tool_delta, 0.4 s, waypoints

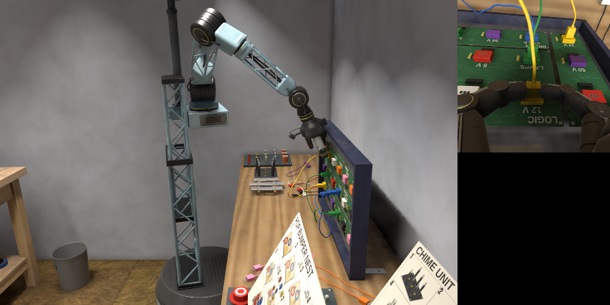R 388 468 1513, 40 92 1, 4 -3 100, 13, tips 0 -20 157, 30 126 156, 0 16 159, -30 126 156. Base. Camera 753, -1 28 96, 100 5 0

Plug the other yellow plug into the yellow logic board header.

R501500500500500499501t500499500i500501500m500500500r500500500 B500500501
